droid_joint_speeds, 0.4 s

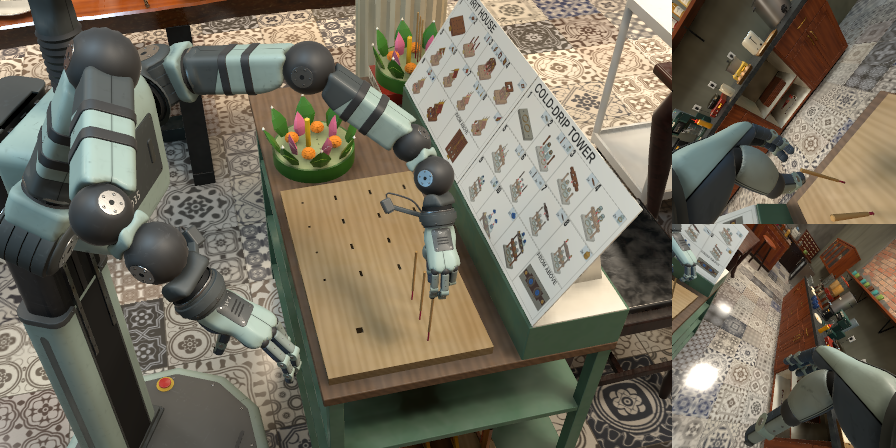R joints 155 -19 -61 119 -61 -15 -7, 443 -332 438, 0 0 -100, 100 0 0, 81, tips 13 -10 103, 18 89 104, 3 90 105, -11 90 102. L joints 106 3 9 56 -29 -32 -48, 629 66 188, 0 0 -100, -39 92 0, 24, tips 12 -21 105, 20 -58 106, 5 -58 105, -8 -34 55. Torso joints 792. Base. Camera 695 -876 1214, -19 71 -68, 97 24 -2

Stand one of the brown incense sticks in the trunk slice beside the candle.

[0.00, 0.00, 0.00, 0.00, 0.00, 0.00, 0.00, 0.00, 0.000, 0.000, 0.000, 0.000, 0.000, 0.000, 0.000, 0.000, 0.000, 0.000, 0.000, 0.000, 0.01, 0.01, -0.01, 0.02, -0.01, 0.01, -0.01, 0.70, 0.000, 0.000, 0.000, 0.000, 0.000, 0.000, 0.000, 0.000, 0.000, 0.000, 0.000, 0.000, 0.000, 0.000, 0.000, 0.000]
